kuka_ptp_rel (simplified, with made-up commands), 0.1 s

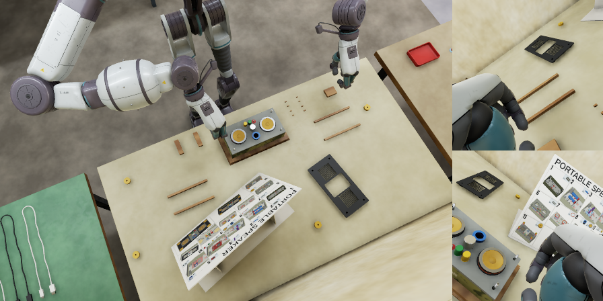R joints 49 57 -69 140 24 -83 70, 449 -134 131, 0 -1 -100, 99 13 0, 2, tips 24 42 133, 27 74 135, 9 55 93. L joints -3 85 -21 132 31 -48 62, 447 380 101, 0 0 -100, -100 6 0, 8, tips 24 -38 133, 26 -78 136, 8 -55 93. Torso joints 567. Base. Camera 861 -262 1185, -29 12 -95, 41 91 -1

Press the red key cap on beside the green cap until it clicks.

R: PTP_REL {A1 0.72, A2 3.33, A3 0.56, A4 0.14, A5 3.50, A6 4.67, A7 -4.76}
L: PTP_REL {A1 -1.27, A2 0.17, A3 -0.05, A4 -1.28, A5 -2.08, A6 -0.23, A7 3.96}
L: GRIP(8.1)
